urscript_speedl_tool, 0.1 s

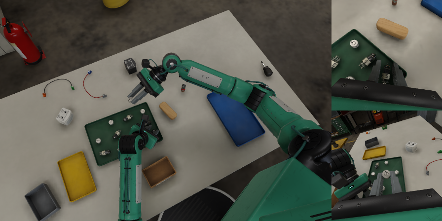R -104 892 433, -72 47 -51, -53 10 84, 18. L -24 1035 349, 36 77 53, 83 0 -56, 28. Camera 1067, 3 92 39, 100 -3 0

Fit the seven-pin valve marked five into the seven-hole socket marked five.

speedl(in_tool([0.000, 0.000, 0.000, 0.00, 0.00, 0.00]), a=5) # right
rq_move(255) # right
speedl(in_tool([-0.016, -0.003, 0.021, 0.00, 0.00, 0.00]), a=5) # left
rq_move(190) # left
